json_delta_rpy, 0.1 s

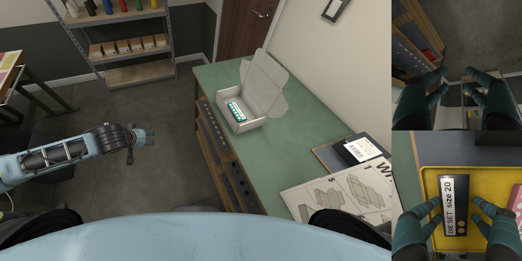R 188 -661 881, 0 0 -100, 33 -94 0, 57, tips 19 -37 131, 19 36 131, -19 37 131, -19 -36 131. L 413 216 930, 50 -2 -86, 4 100 0, 30, tips 18 23 131, 19 -23 131, -19 -23 131, -19 23 131. Base. Head 0 58. Camera 120 -1 1455, 53 0 -85, 0 -100 0

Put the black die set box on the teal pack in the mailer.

{}
